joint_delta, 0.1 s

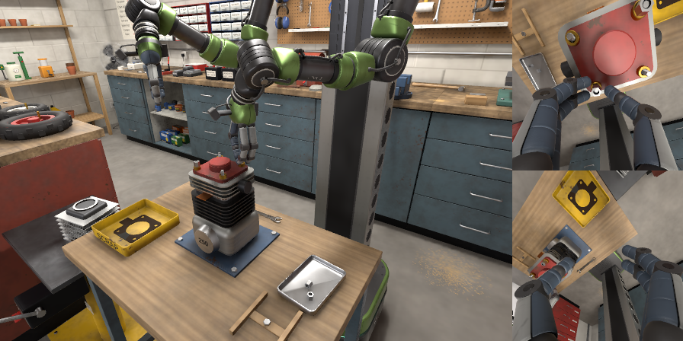R joints 23 15 107 41 -106 121, 535 -334 385, 0 0 -100, -59 -81 0, 70, tips 0 -45 145, 12 43 147, -12 43 146. L joints -26 16 83 40 -92 93, 510 -63 257, 9 -4 -100, -42 -91 -1, 19, tips 0 18 145, 12 -18 146, -12 -18 146. Torso joints 830. Base. Camera 1027 394 549, -71 -56 -44, -61 79 -4

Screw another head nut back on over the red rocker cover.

R500500499500500500501t500500500i500500500m500500500 L478461554412674801499t500500500i500500500m500500500 B500500500
